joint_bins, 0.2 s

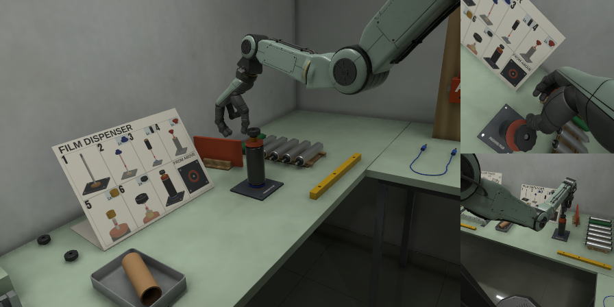R joints -34 36 67 9 -79 -21, 612 418 200, -11 -17 -98, 55 81 -20, 46, tips 23 29 147, 31 94 150, 8 95 150, -13 48 80. Torso joints 801. Camera -443 449 538, 93 0 -37, -4 -100 -8

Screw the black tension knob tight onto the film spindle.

131 129 127 129 128 125 123 126 125 129 128 128 128 128 128 128 128 128 128 128
